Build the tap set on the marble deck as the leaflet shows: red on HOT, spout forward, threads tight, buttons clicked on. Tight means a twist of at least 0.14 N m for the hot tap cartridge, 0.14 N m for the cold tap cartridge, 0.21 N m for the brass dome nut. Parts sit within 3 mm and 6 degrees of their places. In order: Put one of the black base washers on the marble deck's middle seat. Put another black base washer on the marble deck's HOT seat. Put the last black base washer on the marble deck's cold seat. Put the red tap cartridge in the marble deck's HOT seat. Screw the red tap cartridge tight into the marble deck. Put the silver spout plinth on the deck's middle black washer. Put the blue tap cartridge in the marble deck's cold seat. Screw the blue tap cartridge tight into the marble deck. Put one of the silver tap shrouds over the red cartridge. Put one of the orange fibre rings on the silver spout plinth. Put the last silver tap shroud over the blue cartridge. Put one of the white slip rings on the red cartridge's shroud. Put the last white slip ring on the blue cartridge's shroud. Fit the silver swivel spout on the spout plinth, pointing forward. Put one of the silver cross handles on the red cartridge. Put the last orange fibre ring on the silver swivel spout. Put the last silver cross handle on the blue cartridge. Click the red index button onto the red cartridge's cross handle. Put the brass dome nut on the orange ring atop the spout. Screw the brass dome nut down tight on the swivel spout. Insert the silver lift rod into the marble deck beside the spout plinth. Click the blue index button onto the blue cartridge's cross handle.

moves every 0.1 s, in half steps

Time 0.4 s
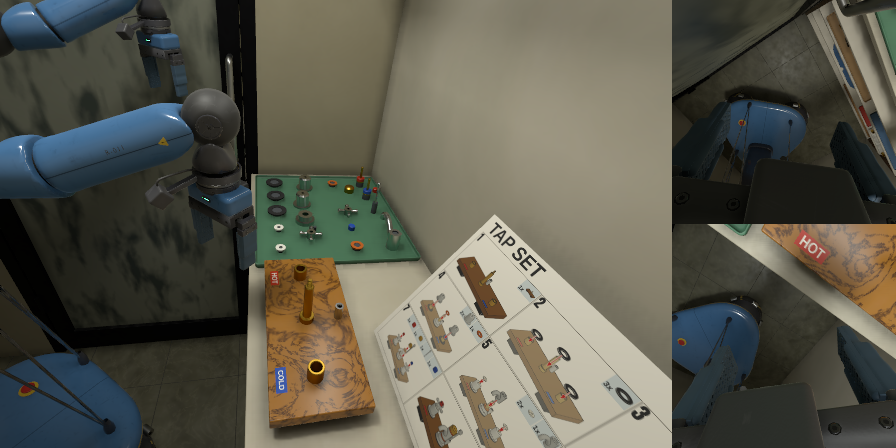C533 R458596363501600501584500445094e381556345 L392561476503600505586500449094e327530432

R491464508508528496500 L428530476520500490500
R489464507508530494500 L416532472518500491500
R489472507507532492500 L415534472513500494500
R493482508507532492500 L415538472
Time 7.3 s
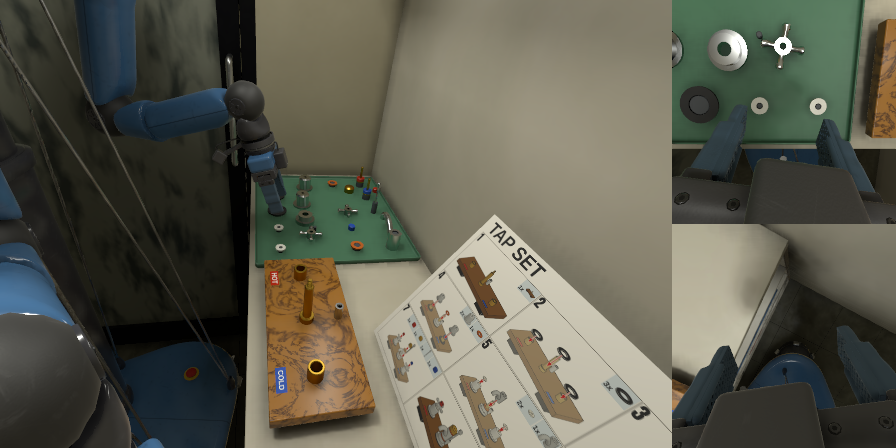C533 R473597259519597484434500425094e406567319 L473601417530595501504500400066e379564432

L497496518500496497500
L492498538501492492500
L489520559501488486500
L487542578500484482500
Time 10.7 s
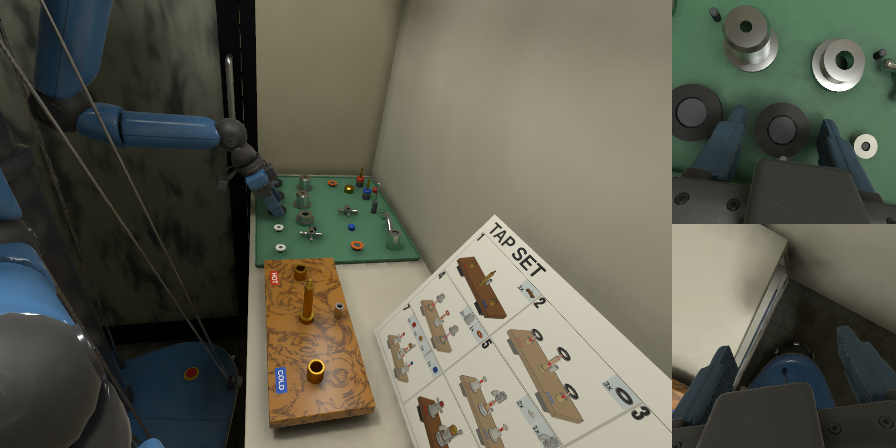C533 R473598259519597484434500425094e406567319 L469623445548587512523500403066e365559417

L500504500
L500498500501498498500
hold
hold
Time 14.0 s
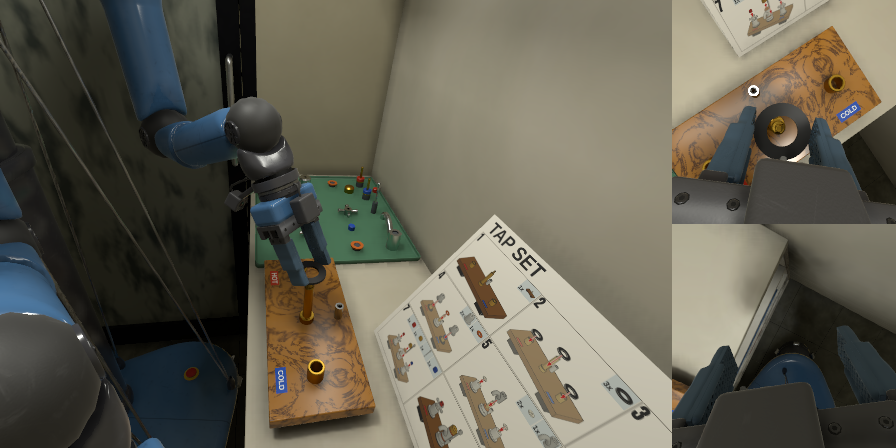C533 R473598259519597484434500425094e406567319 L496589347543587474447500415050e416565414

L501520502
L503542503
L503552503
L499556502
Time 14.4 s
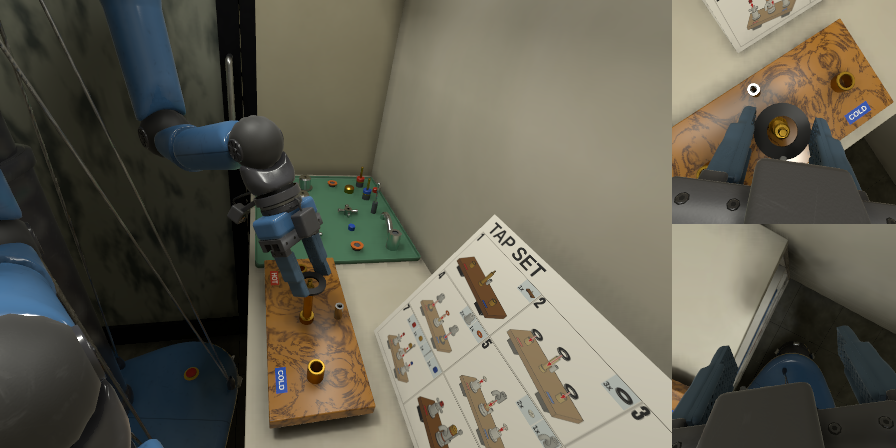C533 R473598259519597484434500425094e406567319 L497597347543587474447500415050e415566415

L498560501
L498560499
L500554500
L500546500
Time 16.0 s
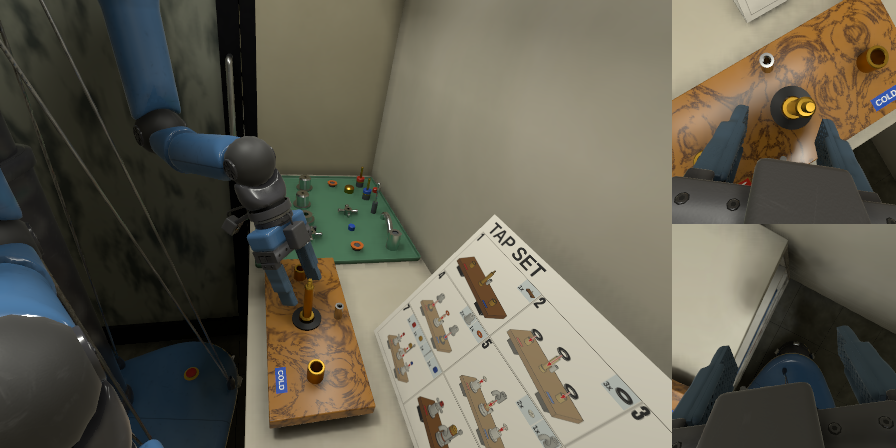C533 R473598259519597484434500425094e406567319 L492604354541588478452500412065e410567420

L445498582505480510500
L445510590505478510500
L448512593505476512500
L454512595505476512500
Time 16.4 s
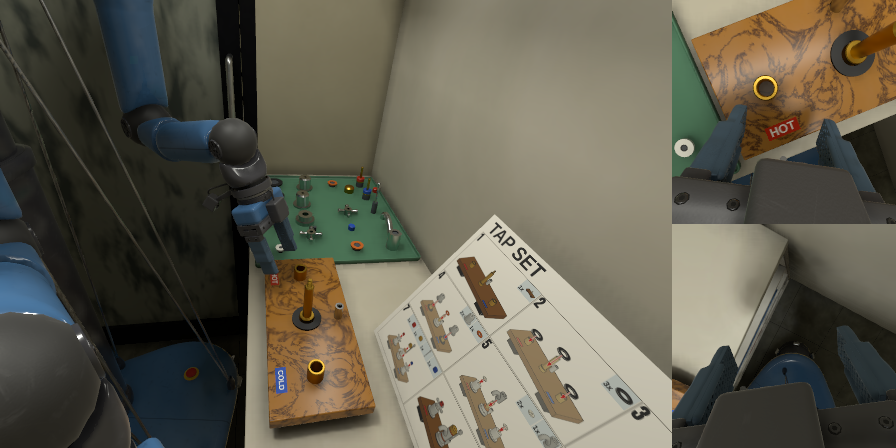C533 R473598259519597484434500425094e406567319 L480606374537592487468500405066e399567430

L459510596505476512500
L465510598504476514500
L469510599504478514500
L475510601502478513500
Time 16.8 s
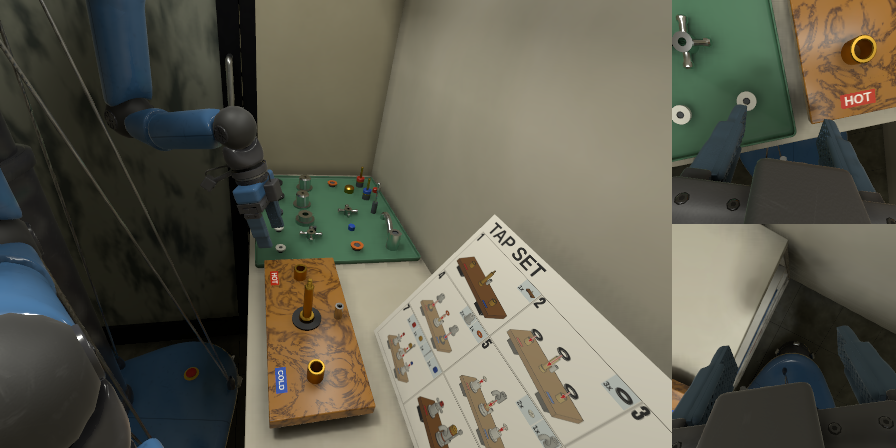C533 R473598259519597484434500425094e406567319 L472608396529596495485500401066e387566436

L479510602502476513500
L483512601502476513500
L489510601503476511500
L489510603501476511500
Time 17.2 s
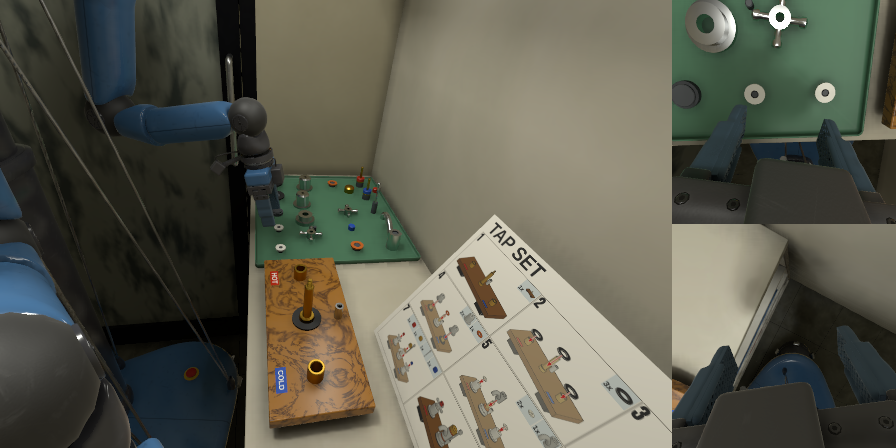C533 R473598259519597484434500425094e406567319 L469610418520598500503499400066e379564432

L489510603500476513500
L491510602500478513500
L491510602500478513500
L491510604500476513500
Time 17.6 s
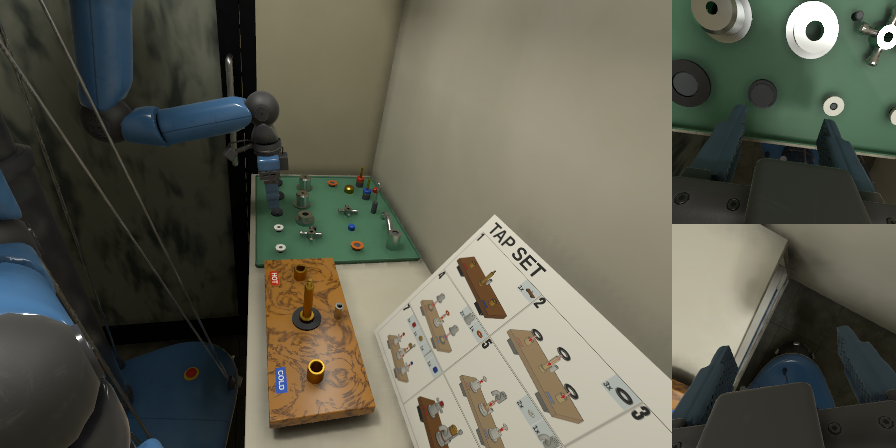C533 R473598259519597484434500425094e406567319 L466613441511599501520499402066e382565424

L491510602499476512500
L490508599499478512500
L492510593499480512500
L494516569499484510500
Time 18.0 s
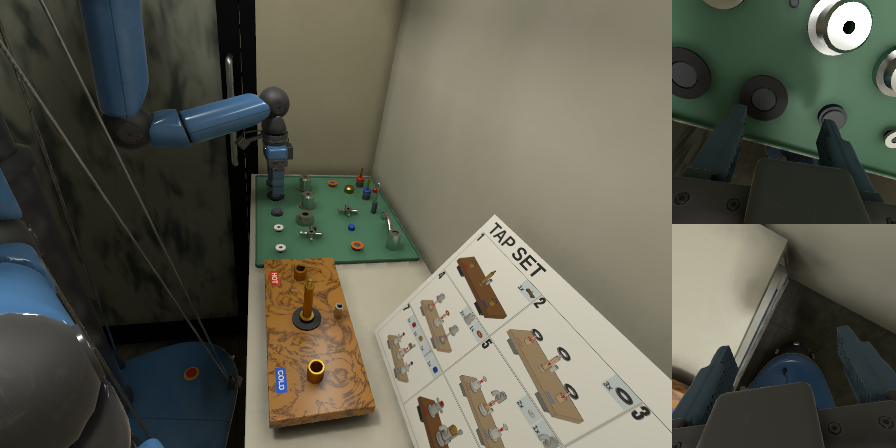C533 R473598259519597484434500425094e406567319 L464615461502600500536499407066e393567423

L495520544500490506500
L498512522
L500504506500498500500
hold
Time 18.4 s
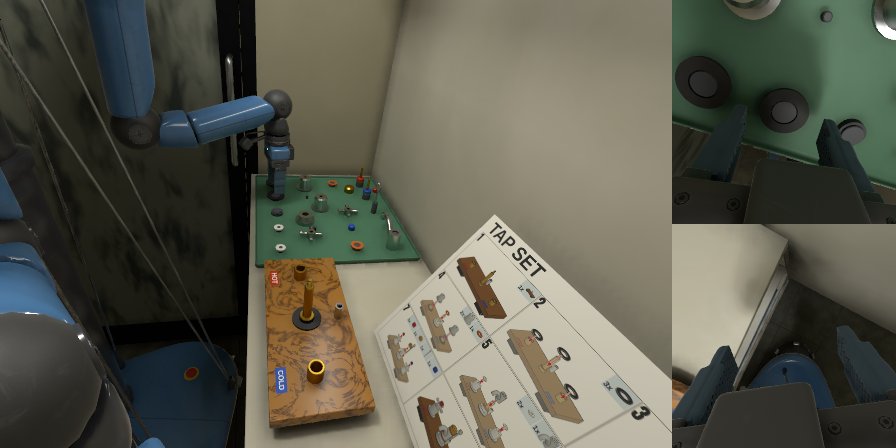C533 R473598259519597484434500425094e406567319 L464617465500600499539499408066e396567424

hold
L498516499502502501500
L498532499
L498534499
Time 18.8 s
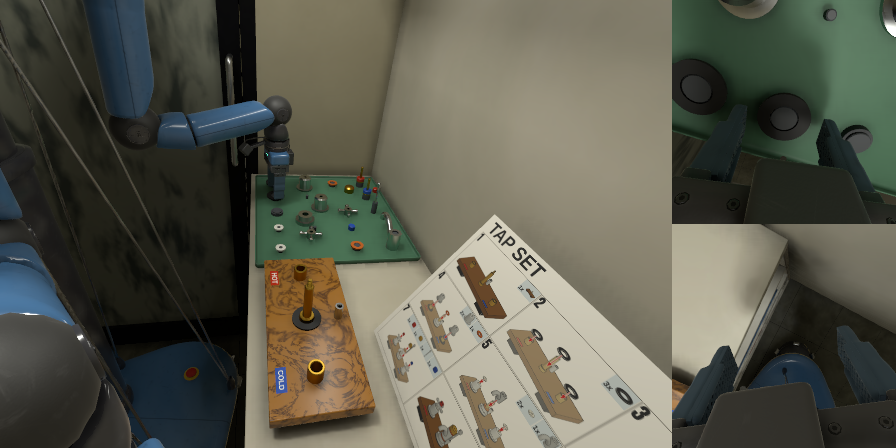C533 R473598259519597484434500425094e406567319 L464621465500600500538500407066e396567424

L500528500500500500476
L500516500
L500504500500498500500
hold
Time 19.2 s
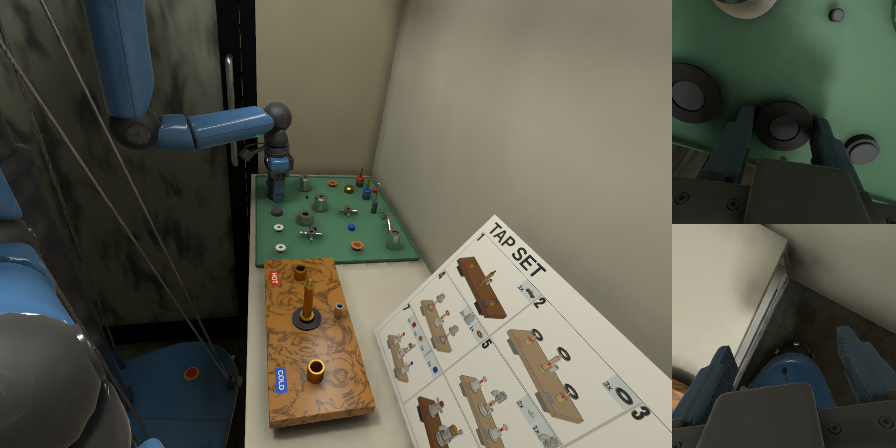C533 R473598259519597484434500425094e406567319 L464625465500600500539500408050e395567424

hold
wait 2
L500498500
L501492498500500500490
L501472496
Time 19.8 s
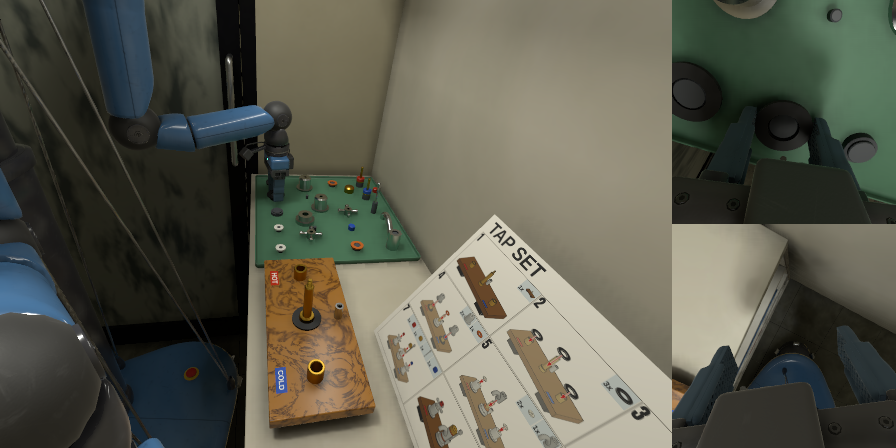C533 R473598259519597484434500425094e406567319 L464624465500600500539500408050e395567424

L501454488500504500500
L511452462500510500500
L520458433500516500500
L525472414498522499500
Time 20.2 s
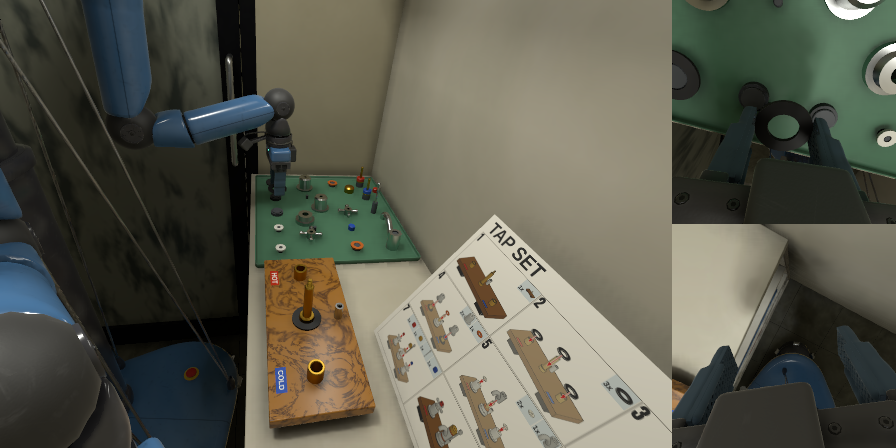C533 R473598259519597484434500425094e406567319 L466614457500600501532501405050e394567424

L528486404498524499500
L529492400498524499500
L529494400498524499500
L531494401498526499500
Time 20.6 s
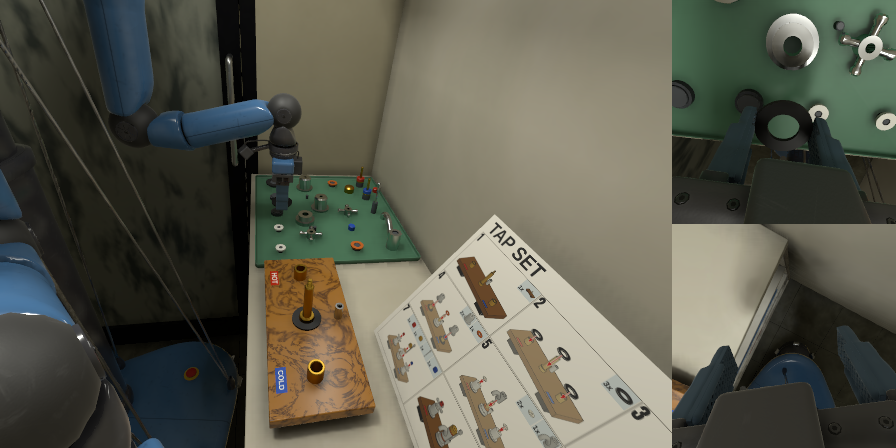C533 R473598259519597484434500425094e406567319 L473612432500600501511501401050e394567427

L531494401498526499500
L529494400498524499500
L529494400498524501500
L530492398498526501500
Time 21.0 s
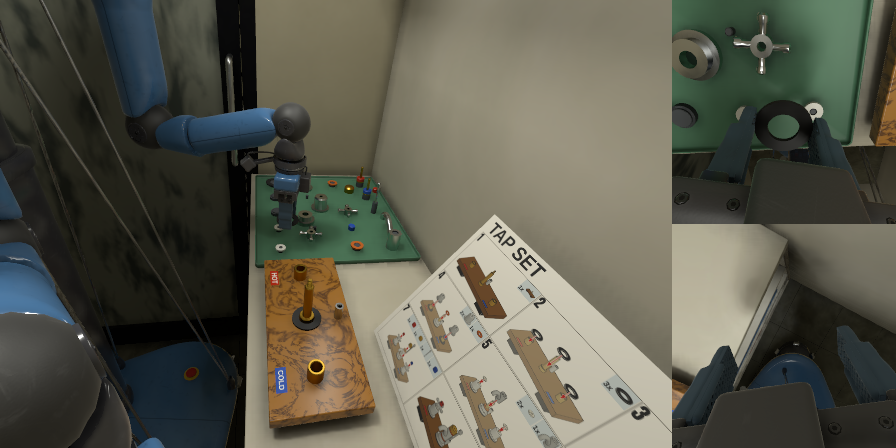C533 R473598259519597484434500425094e406567319 L479610410500600501492501400050e402567428

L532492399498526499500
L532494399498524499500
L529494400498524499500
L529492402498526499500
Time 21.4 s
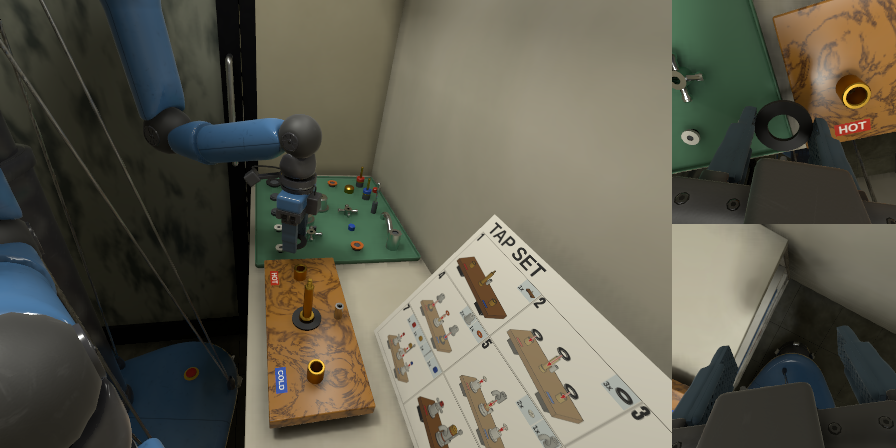C533 R473598259519597484434500425094e406567319 L486609388500600500473500404050e413567422

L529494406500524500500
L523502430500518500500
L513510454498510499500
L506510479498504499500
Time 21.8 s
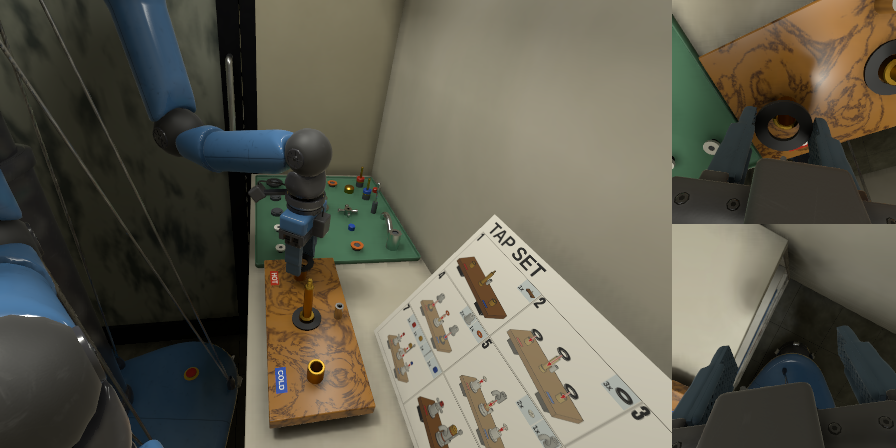C533 R473598259519597484434500425094e406567319 L490610374500600500462500407050e422564415

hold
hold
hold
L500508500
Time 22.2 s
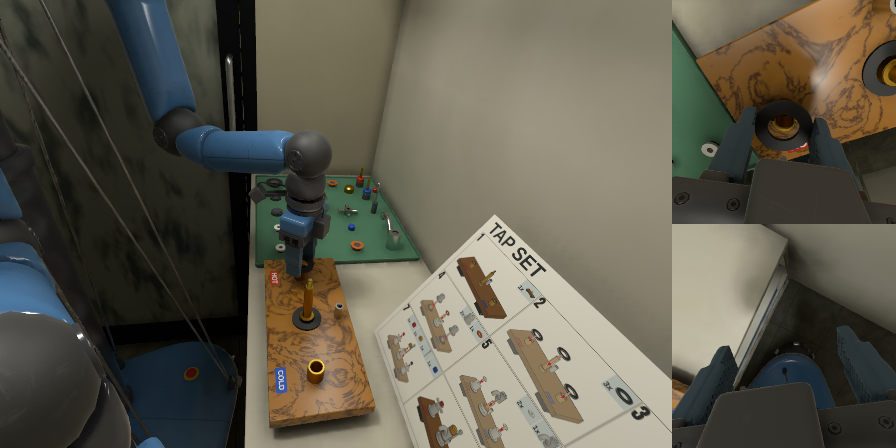C533 R473597259519597484434500425094e406567319 L490610374500600500462500407050e422564415

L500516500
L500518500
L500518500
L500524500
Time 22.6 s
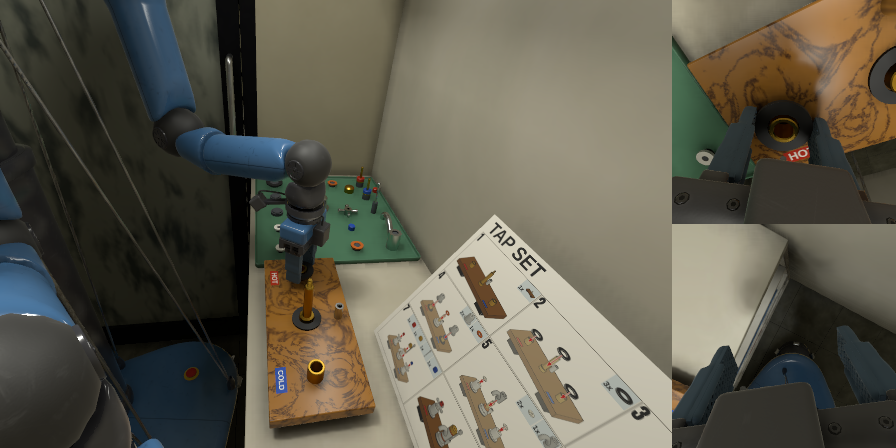C533 R473598259519597484434500425094e406567319 L490615374500600500462500407050e422564415

L498524501500500500514
L498514499
L500504500
hold
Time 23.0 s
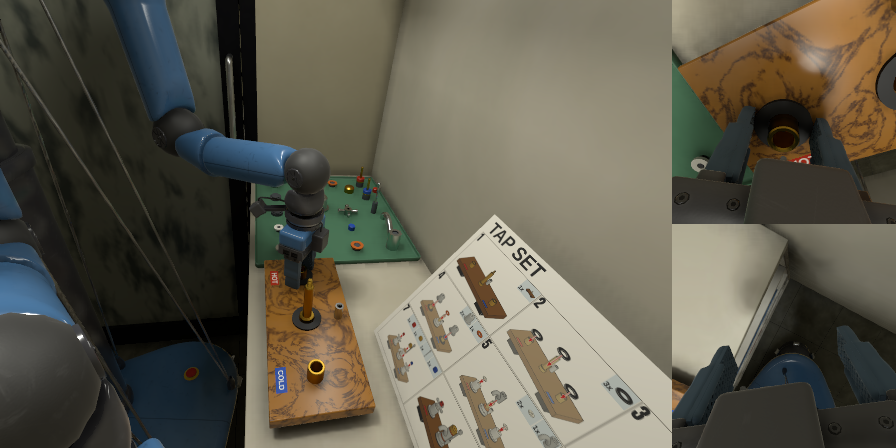C533 R473598259519597484434500425094e406567319 L490617374500600500462500407060e422564415

hold
hold
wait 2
L500474500
L498450506
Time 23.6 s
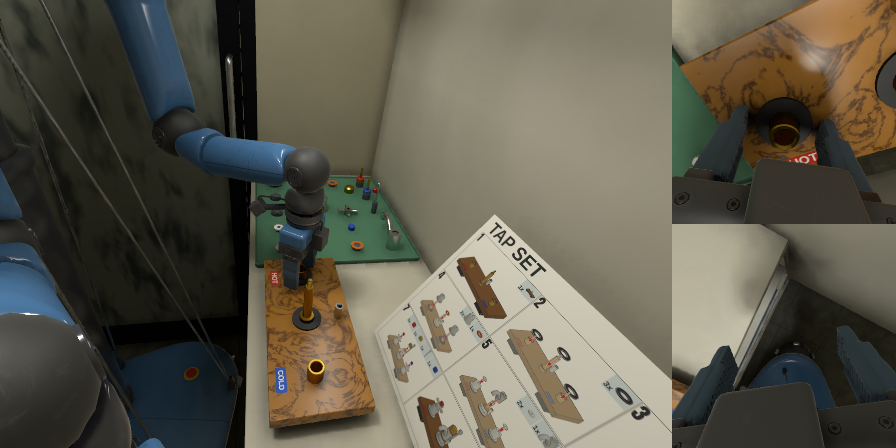C533 R473598259519597484434500425094e406567319 L490617375500600500462500407064e422564416

L491446531500492500500
L483456560500484500503
L478476583500478500500
L474498597500474500500
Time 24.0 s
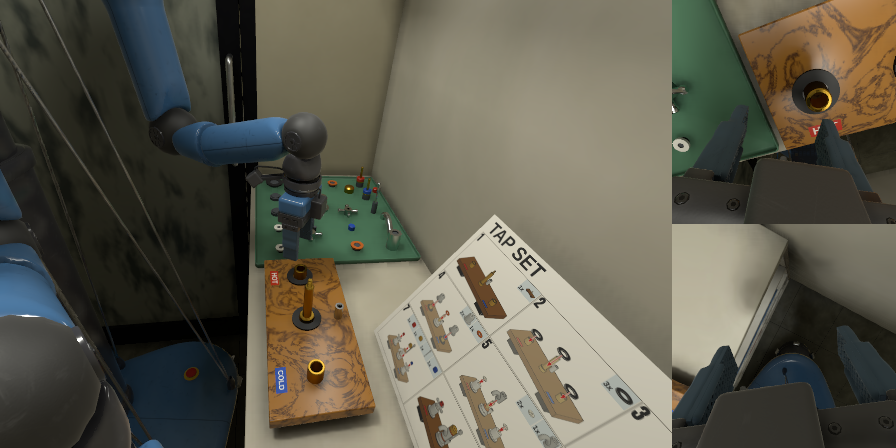C533 R473598259519597484434500425094e406567319 L487606386501600500472500404067e417566420

L471508600500474500500
L471510600501474502500
L473510600502474501500
L473510598502474501500
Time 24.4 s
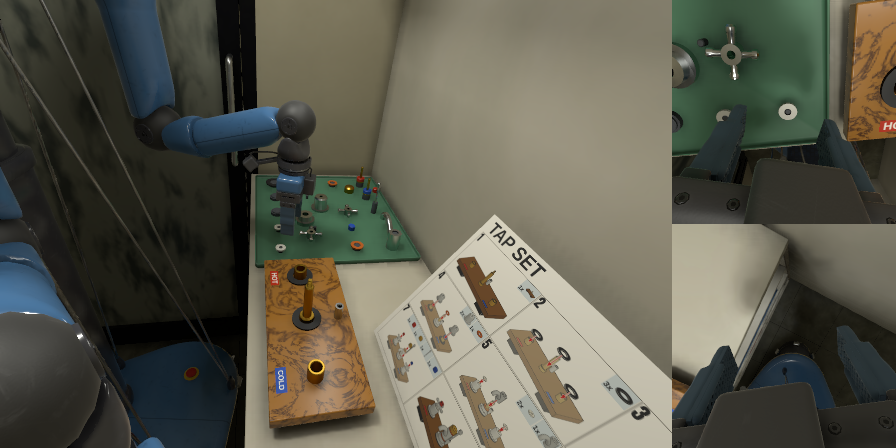C533 R473598259519597484434500425094e406567319 L481608408500600500492500400067e405567427

L471510600500472500500
L473510600500472500500
L473510600502474501500
L473510600502474501500
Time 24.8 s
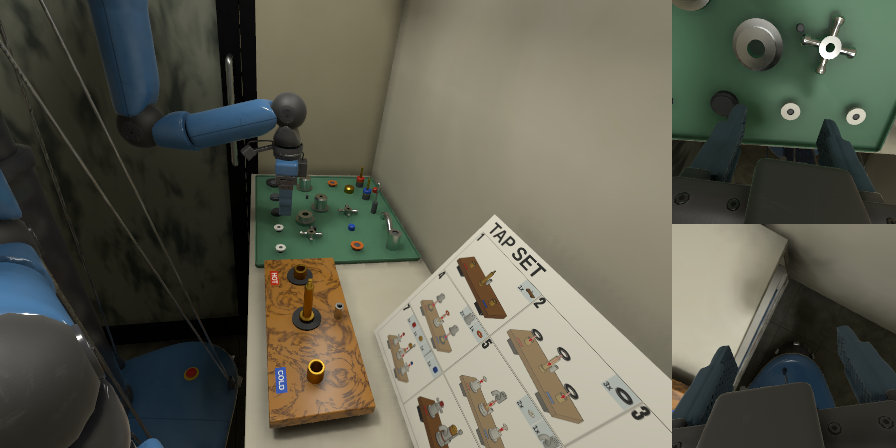C533 R473598259519597484434500425094e406567319 L475610430500600499513499401067e396567427

L473510600502474501500
L473508600502474501500
L473510600502472501500
L473510600502472501500
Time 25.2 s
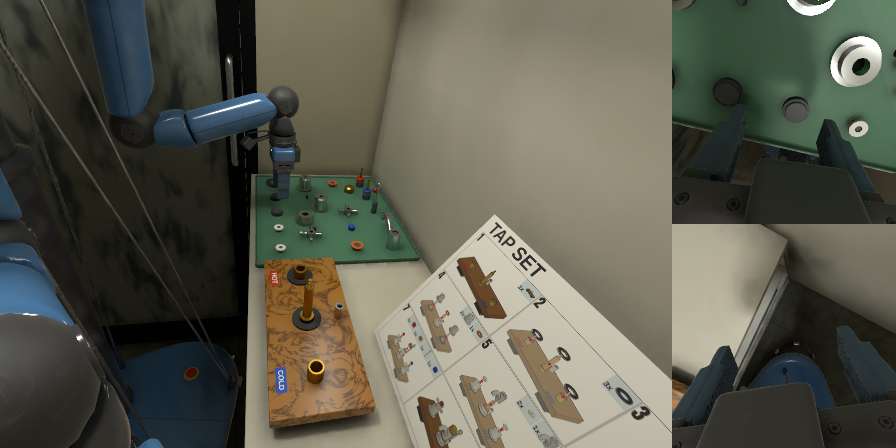C533 R473598259519597484434501425094e406567319 L469612453500600499533499406067e395567425

L472510602502474501500
L472510602502474501500
L475508601504474501500
L475510593504476501500
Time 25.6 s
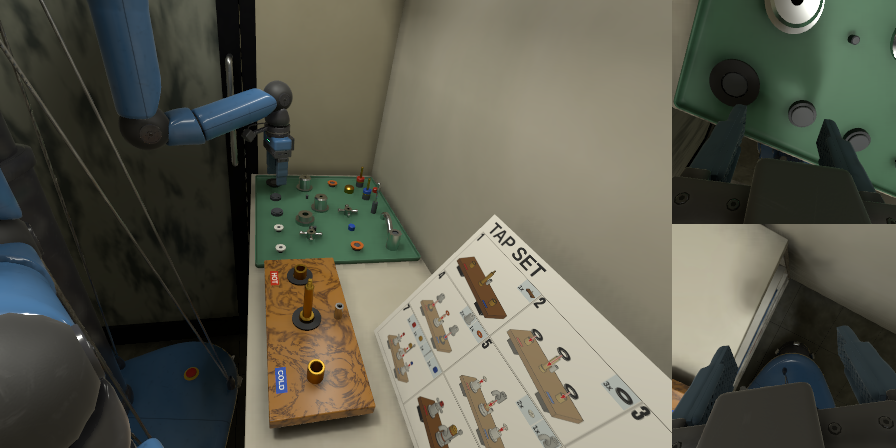C533 R473598259519597484434500425094e406567319 L462614475500600499551499414067e400567426

L482516570502482501500
L489520545502488501500
L496514522502494501500
L498504506
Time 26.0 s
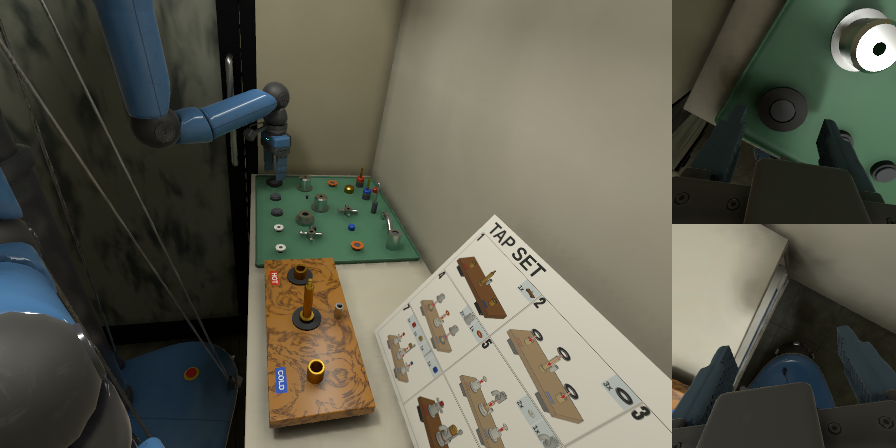C533 R473598259519597484434500425094e406567319 L460617485500600500560500420067e404567429

hold
hold
L500516500
L499532502500502500500
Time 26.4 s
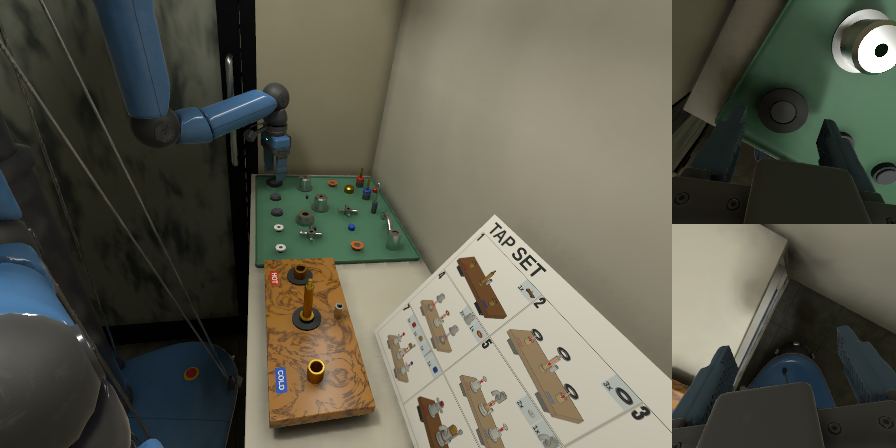C533 R473598259519597484434500425094e406567319 L460619485500600500560500420067e403567429

L498534501
L498528499500500500476
L501516498
L500504500500498500500
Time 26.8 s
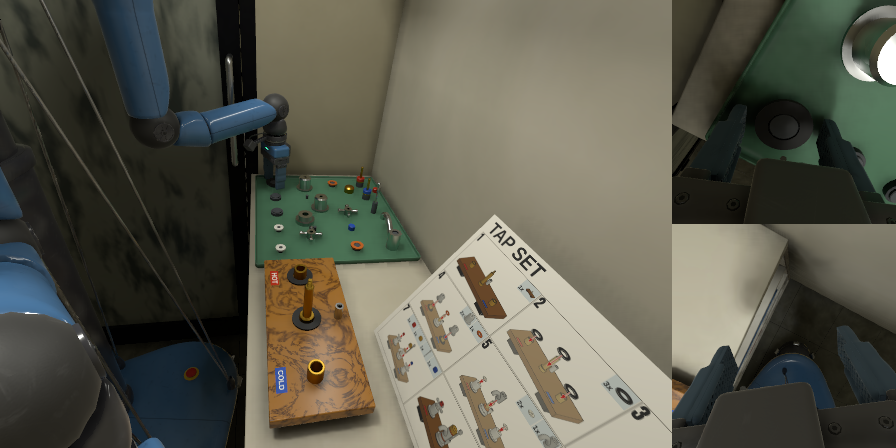C533 R473598259519597484434500425094e406567319 L459625485500600500559500419067e403567429

hold
hold
hold
hold
L500498500
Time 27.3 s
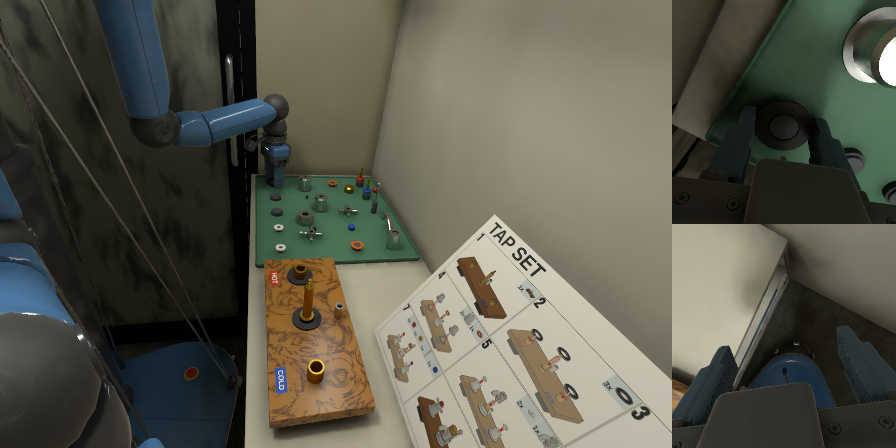C533 R473598259519597484434500425094e406567319 L459625486500600500560500420051e403567429

L501494498500500500490
L501472496
L503452488500502500500
L509446463500510500500
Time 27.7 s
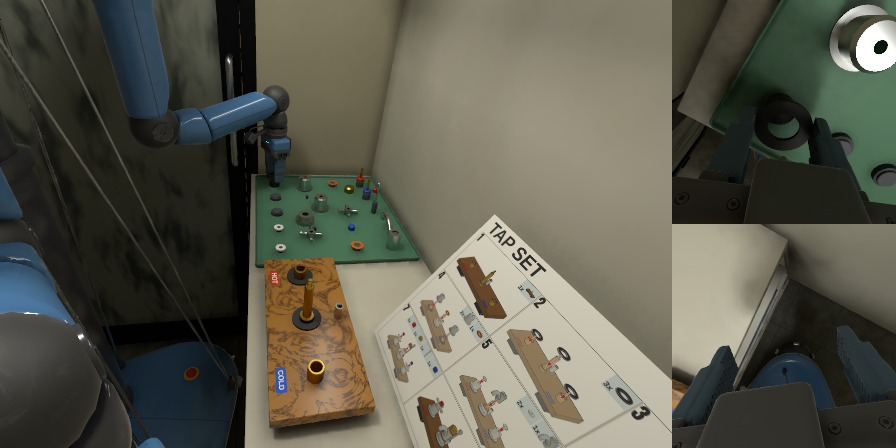C533 R473598259519597484434500425094e406567319 L460617483500600500558500419050e403567428

L515452436500516500500
L521464414500520500500
L524476403498522499500
L525482399498522499500
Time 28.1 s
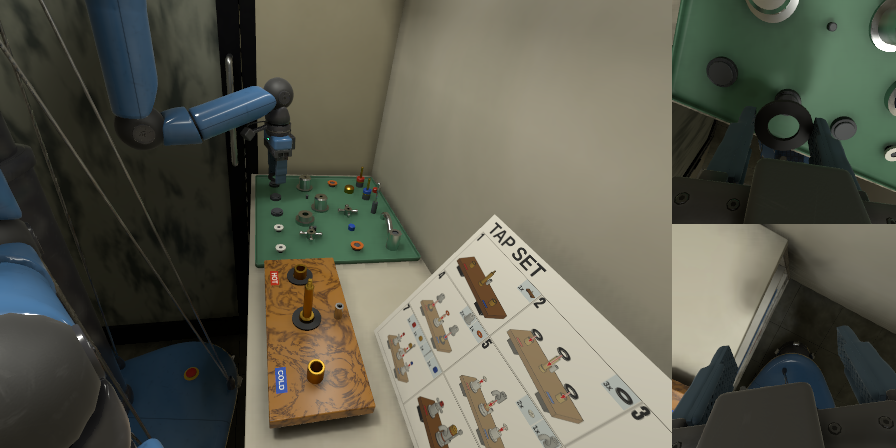C533 R473598259519597484434500425094e406567319 L465610464500600501545501411050e398567425

L525484399498522499500
L525484401498524499500
L525484401498524499500
L525484399498522499500
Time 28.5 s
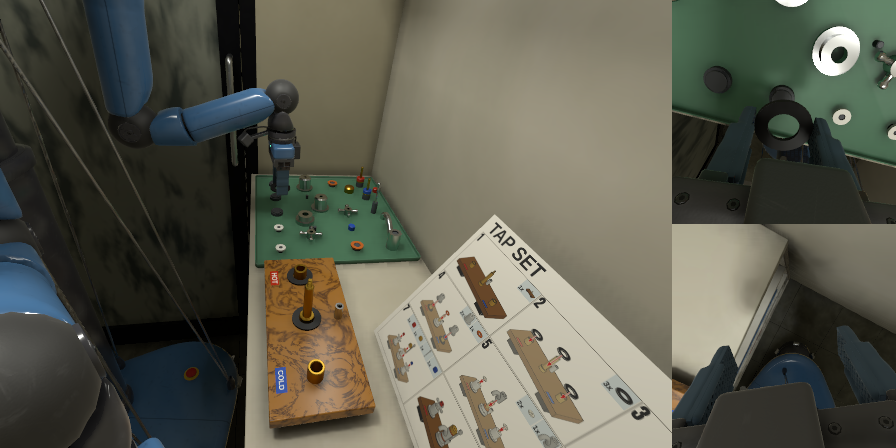C533 R473598259519597484434500425094e406567319 L470606442500600501528501404050e394567426

L527482400498522499500
L527482400498524499500
L527482400499524496500
L527484400499522496500
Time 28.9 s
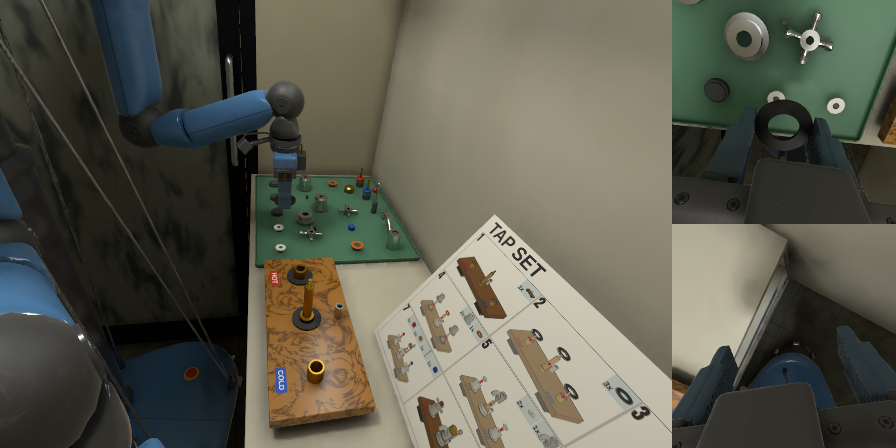C533 R473598259519597484434500425094e406567319 L475603422502600501513501401050e398567428

L527484400497522495500
L528482398498524493500
L530482398498524491500
L530482398498522493500
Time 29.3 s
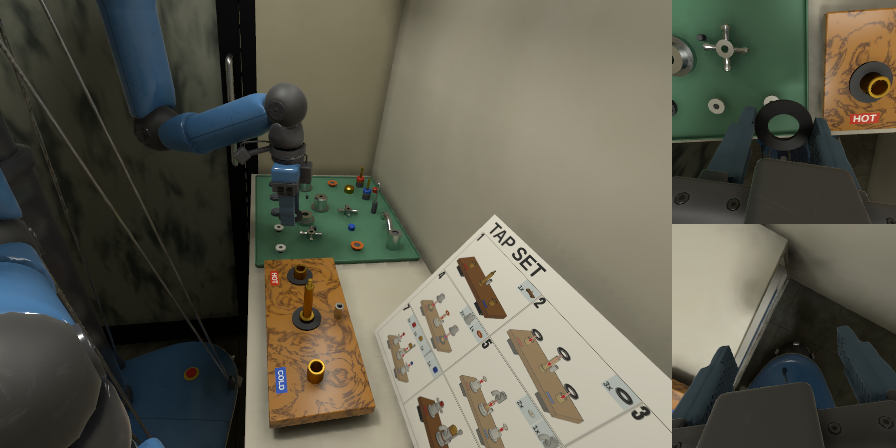C533 R473598259519597484434500425094e406567319 L482599397508600500494501400050e407567426

L528482398497522497500
L526482397499524498500
L527482400499524498500
L527482400498524499500
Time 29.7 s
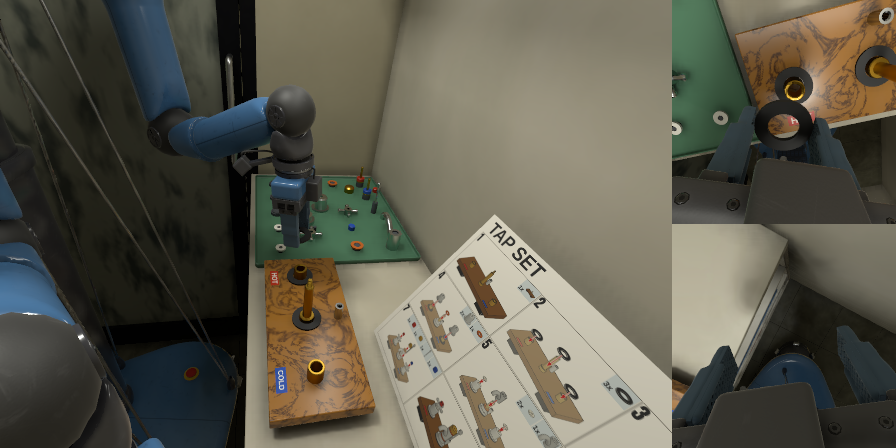C533 R473598259519597484434500425094e406567319 L488595375509600498476501403050e418565418

L525482399499522502500
L525482399501522504500
L525482399500524506500
L523482398500524506500
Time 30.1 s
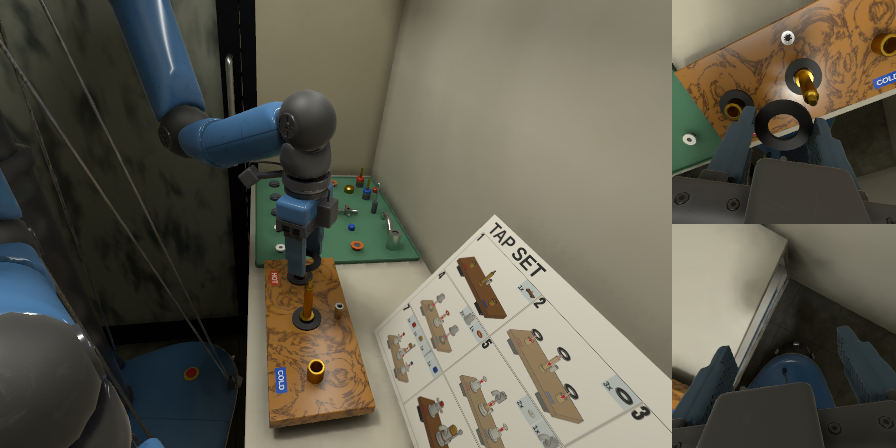C533 R473598259519597484434500425094e406567319 L493591353505600498459500409050e431559404

L523480400502522507500
L522480402502522507500
L524484403503522505500
L522504411501520502500
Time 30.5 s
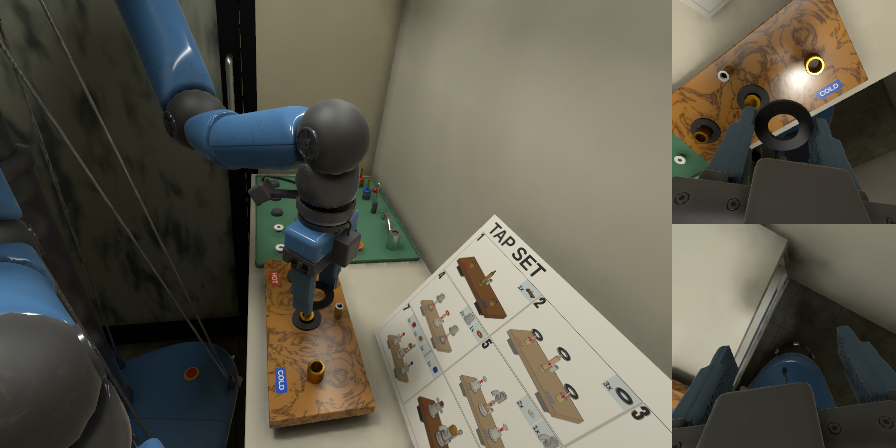C533 R473598259519597484434500425094e406567319 L499588331500600501444500417050e442548388

L520524425498518499500
L514544452498512499500
L507558477498506499500
L502562494
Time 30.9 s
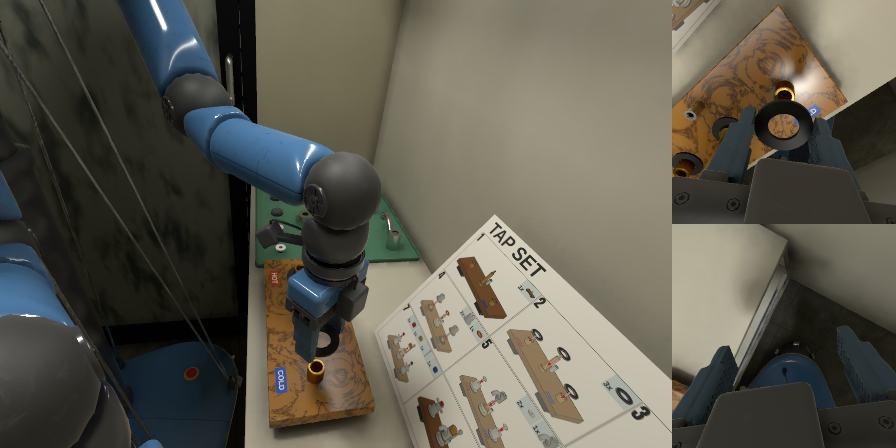C533 R473598259519597484434500425094e406567319 L501598321499600501438500422050e447540380

L499562502
L499556502
L500546500
L500526500
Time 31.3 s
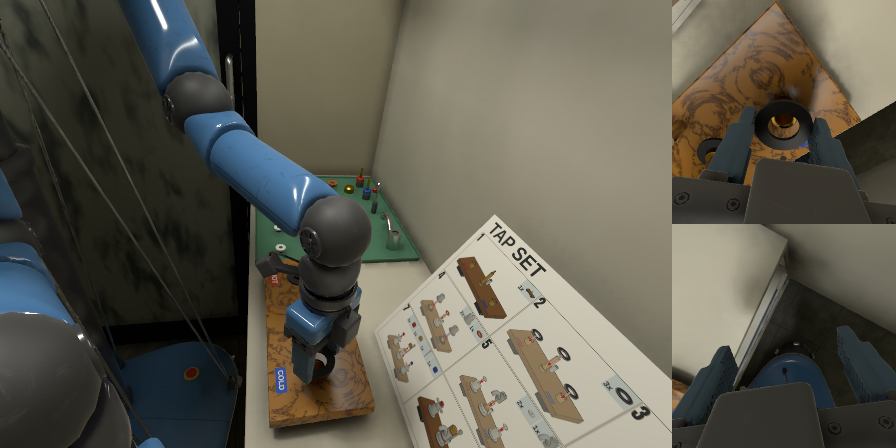C533 R473598259519597484434500425094e406567319 L501610322499600500438500422050e447539379

hold
hold
hold
L500508500
L500518500
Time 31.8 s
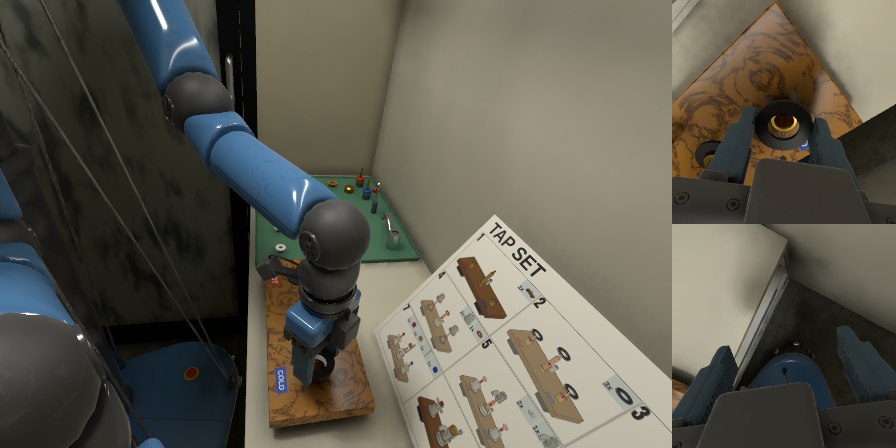C533 R473598259519597484434500425094e406567319 L501611322500600500438500422050e447539379

L500520500
L500518500
L500522500
L500524500501500498513
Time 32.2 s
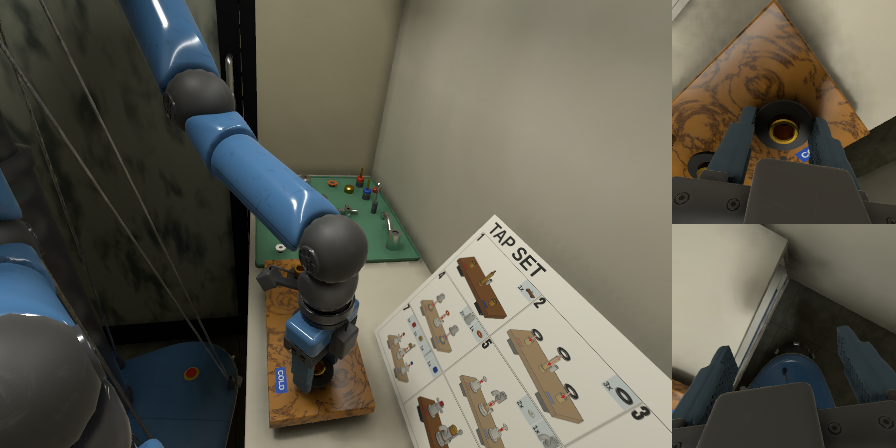C533 R473598259519597484434500425094e406567319 L501616321500600500438500422050e448537378

L500516500
hold
hold
hold
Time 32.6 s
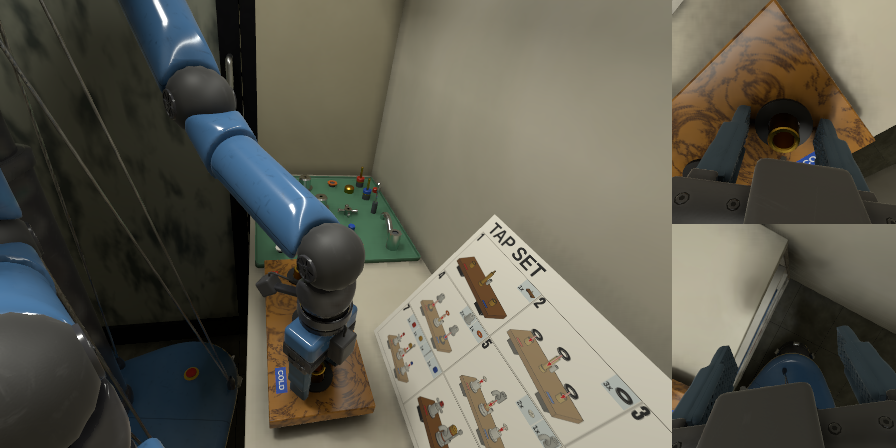C533 R473598259519597484434500425094e406567319 L501618321500600500438500422063e448537378

hold
hold
hold
L500476500
L499450502
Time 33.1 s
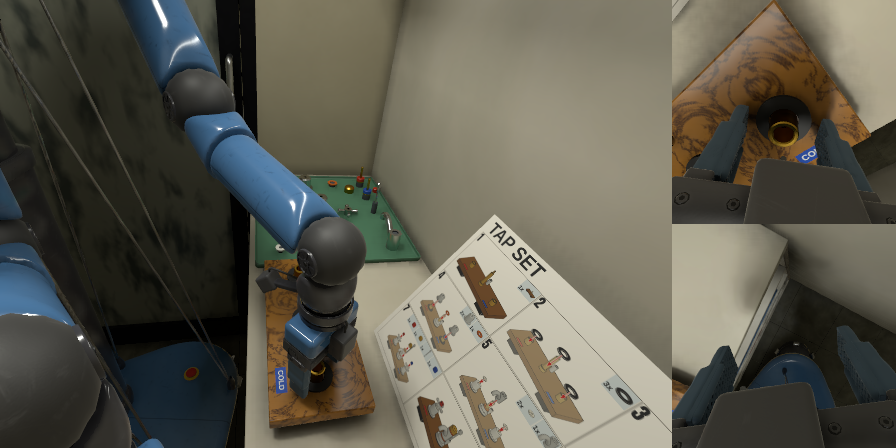C533 R473598259519597484434500425094e406567319 L501614321501600500438500422063e448538378

L501430511500498500500
L502422521499496502500
L505424539500494500500
L508434559500490500476
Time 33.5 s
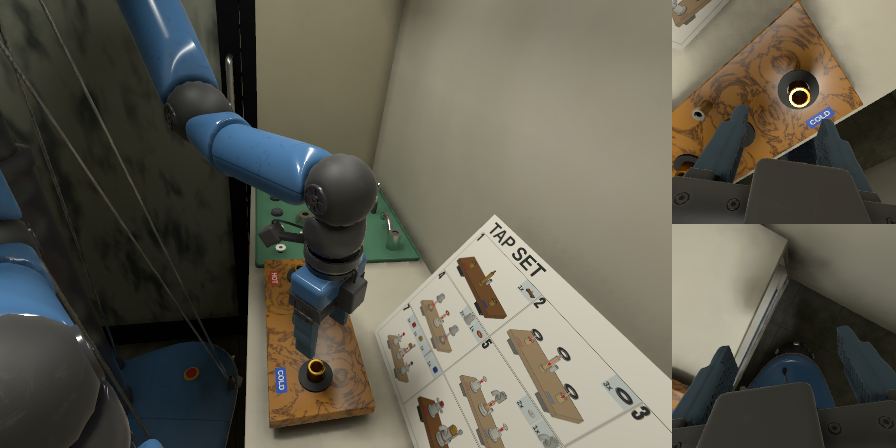C533 R473598259519597484434500425094e406567319 L502599326501600499440500420063e445543383

L511454578500488500500
L513474591500486500500
L515492600502484501500
L516500603502482501500
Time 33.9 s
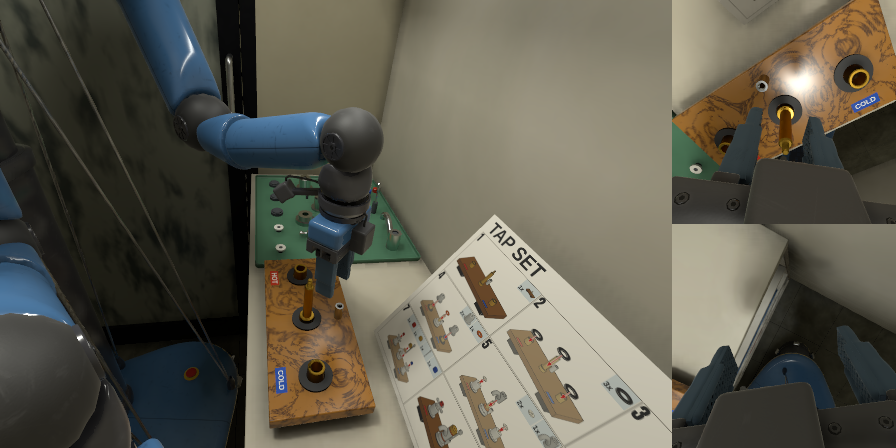C533 R473598259519597484434500425094e406567319 L505592345501600499449500414039e443551395

L516504603500482500500
L516506601500482500500
L516506601501484498500
L514504602501484498500
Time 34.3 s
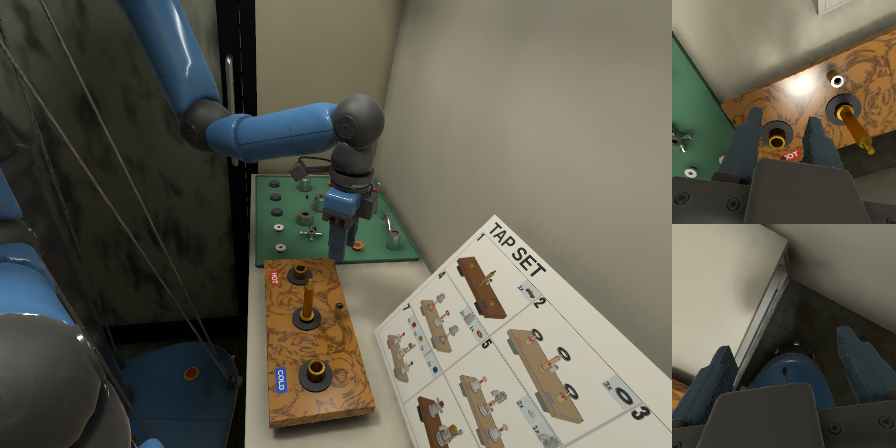C533 R473598259519597484434500425094e406567319 L509594370502600499462500407039e440556406

L514504602500482500500
L515504600500482500500
L515504600501484498500
L516506601502484499500
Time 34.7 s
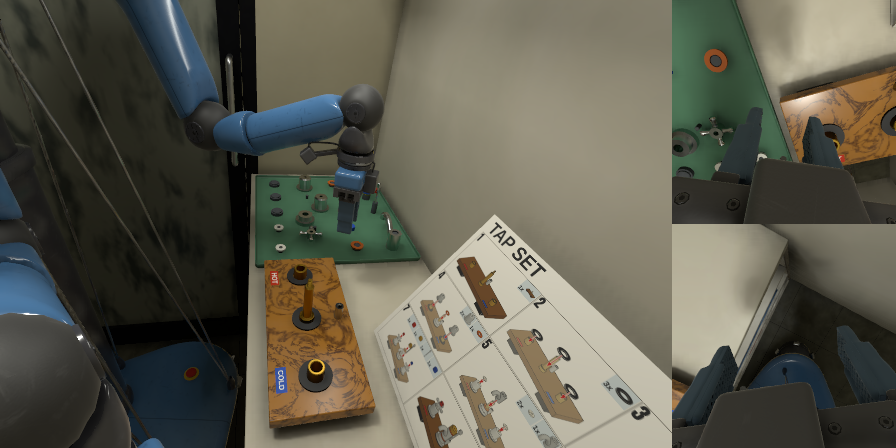C533 R473598259519597484434500425094e406567319 L512594393503600499475499403039e437559416

L516504601502482499500
L515504600501482498500
L515504600501484498500
L516504601501484498500
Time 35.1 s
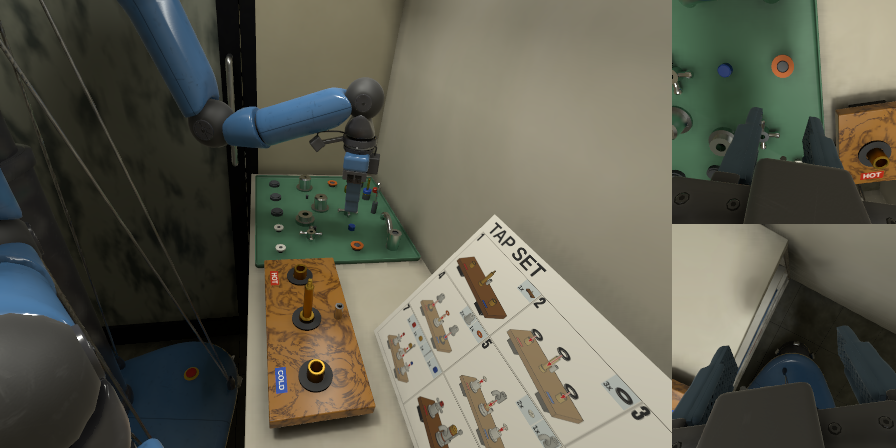C533 R473598259519597484434500425094e406567319 L515596416504600499488500401039e437560423

L516504601501484498500
L515504600501484498500
L515504600502482499500
L516504601502482499500
